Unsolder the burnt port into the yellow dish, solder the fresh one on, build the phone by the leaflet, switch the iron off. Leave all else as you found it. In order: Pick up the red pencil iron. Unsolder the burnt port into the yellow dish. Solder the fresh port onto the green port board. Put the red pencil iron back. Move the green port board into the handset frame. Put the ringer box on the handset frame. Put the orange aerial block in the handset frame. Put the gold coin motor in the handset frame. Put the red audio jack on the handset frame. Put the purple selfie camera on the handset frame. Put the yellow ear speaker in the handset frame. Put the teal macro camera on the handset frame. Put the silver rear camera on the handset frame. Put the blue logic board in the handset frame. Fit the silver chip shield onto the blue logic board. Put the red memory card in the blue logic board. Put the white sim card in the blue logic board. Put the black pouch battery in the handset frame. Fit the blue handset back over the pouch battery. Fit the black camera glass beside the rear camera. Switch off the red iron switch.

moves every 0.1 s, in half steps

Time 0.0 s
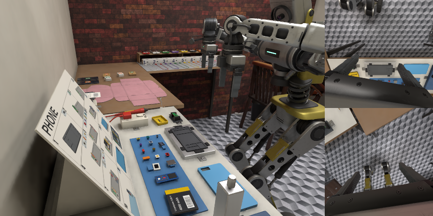C522 R558557521500600500492500600110e575514590 L558556428500600500509500400110e616512386

hold
B504500503
B513500510
B526500520
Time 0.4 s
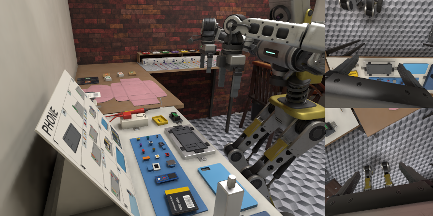C522 R554557518500600500490500599110e571514589 L557556426500600500510500401110e615512385

B539501530
B550502537
L499502497 B558502543
R499500497 B562503547
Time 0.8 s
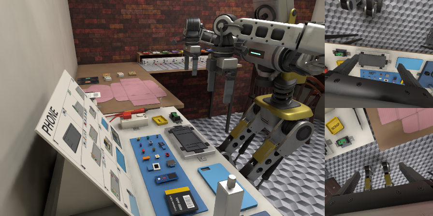C522 R531557503500600500478500598110e543514576 L545556412500600500522500402110e608512379

B563503549
B562503548
R500500500 B558502545
B552502539
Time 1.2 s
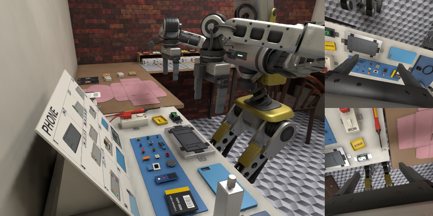C522 R507557481500600500465500594110e508514555 L533556393500600500535500406110e601512369

B542502532
B530501523
B517500514
R502498504 L500498503
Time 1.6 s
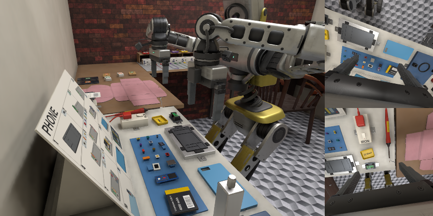C522 R497557471500600500459500591110e490514542 L528556384500600500541500409110e597512363

L500498503
hold
hold
hold
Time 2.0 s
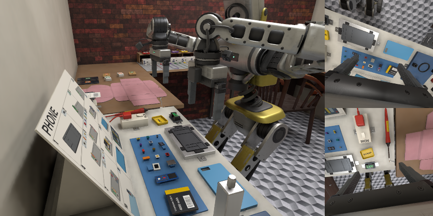C522 R498557471500600500459500591110e491514542 L529556384500600500541500409110e597512363

hold
E500501
E500514
E500538
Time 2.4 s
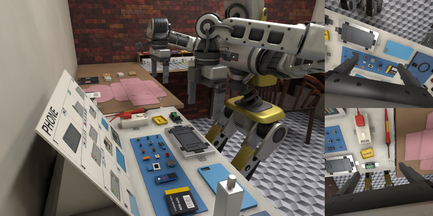C522 R497557471500600500459500591110e491514542 L529556384500600500541500409110e597512363

E500561
E500567
E500551
hold
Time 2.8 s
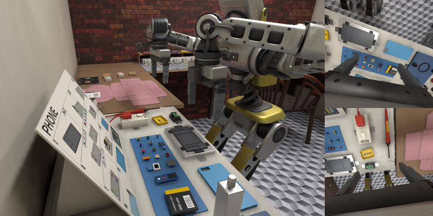C522 R497557471500600500459500591110e491514542 L529556384500600500541500409110e597512363

hold
hold
hold
hold
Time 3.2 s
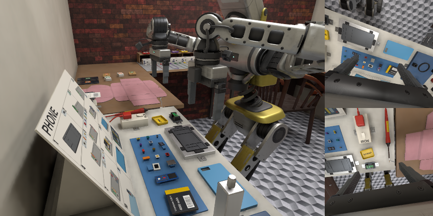C522 R497557471500600500459500591110e491514542 L529556384500600500541500409110e597512363

hold
R493508502501500498460 L498504512499506502460
R485518505502502494460 L495508525499516504460
R470532511506504487460 L489516546498530509460
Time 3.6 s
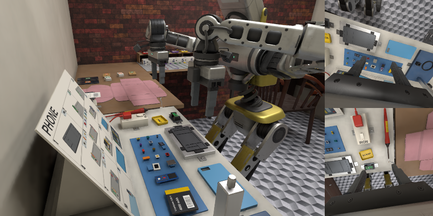C522 R495560472503600501460500592062e490515542 L528557388498600499533500406069e596512363

R459546515508506481467 L485522566497542513460
R448558518508508478500 L482526582497550516460
R442564522510508477500 L480528591499556517484
R439568522509508474500 L481530597500558518500e468502507
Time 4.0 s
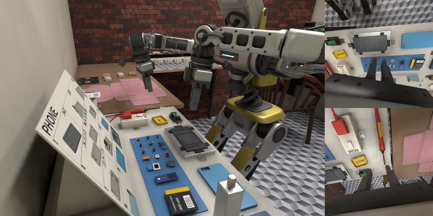C522 R484572476521598508465500594039e489523542 L524563406486599501495500400014e591513364

R445568519509508474500 L479530598503558518500e467498508
R459570515507506482500 L481530597506558518500
R475566508504502493500 L482530598507558516500
R487550502501500498500 L482528598510558516500
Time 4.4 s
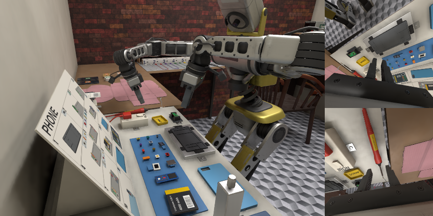C522 R476587479532594511469500595039e488532539 L520570427476596513453500412014e583514366

R494532500 L484528599511558515500
R500516500 L485528600513558516500e449522520
L485530600514558515500e446524523
L485530600515558513500
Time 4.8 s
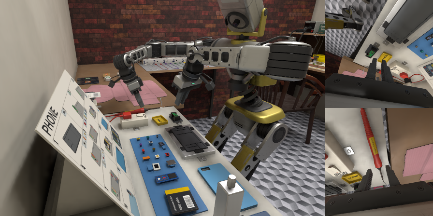C522 R476590479532594511469500595039e488534538 L517575446475592530424500435014e571519370

L486530596515556510500
L491536582513548506500
L493540560512536505500
L497538534507520504500
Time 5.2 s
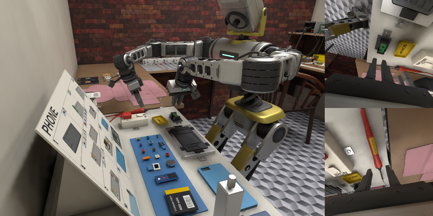C522 R476590479532594511469500595039e488534538 L515584465484587547405500468014e560528377

L500530513
L500516503
hold
hold
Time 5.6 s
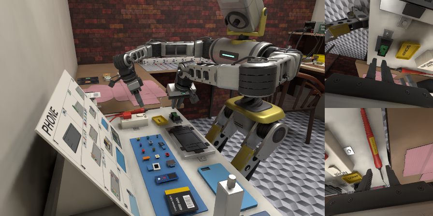C522 R476590479532594511469500595039e488534538 L515587466484586548405500469014e559531377

hold
hold
hold
R498514499
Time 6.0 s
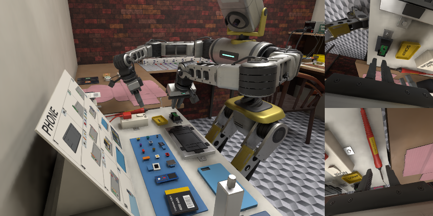C522 R476590479532594511469500595039e488534538 L515587466484587548405500469014e559531377

R498528499498502499500
R500536500
R500532500
R500524500
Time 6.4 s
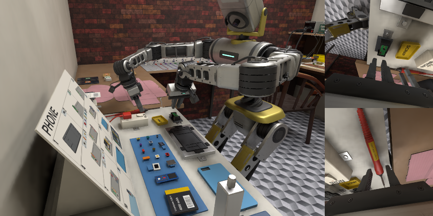C522 R475597479533594510470501595039e488537538 L515587466484587548405500469014e559531377

R500516500
R500510500
R500508500
hold
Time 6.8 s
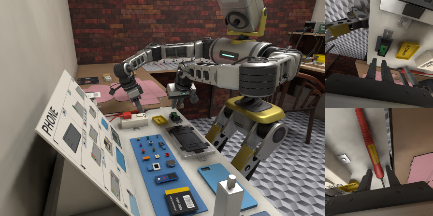C522 R475599479533594510469501595039e488538538 L515587466484587548405500469014e559531377

R500502500500500500462
hold
hold
hold
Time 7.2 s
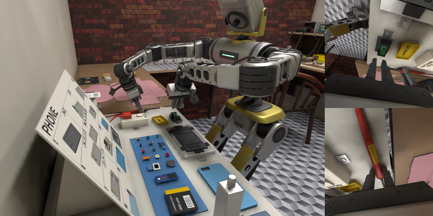C522 R475599479533594510469501595022e488538538 L515587466484587548405500469014e559531377

hold
hold
hold
hold
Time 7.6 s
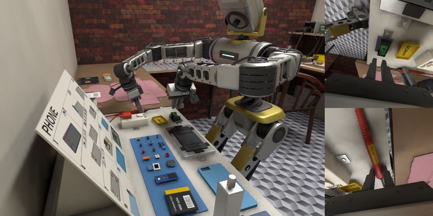C522 R475599479533594510469501595022e488538538 L515587466484587548405500469014e559531377

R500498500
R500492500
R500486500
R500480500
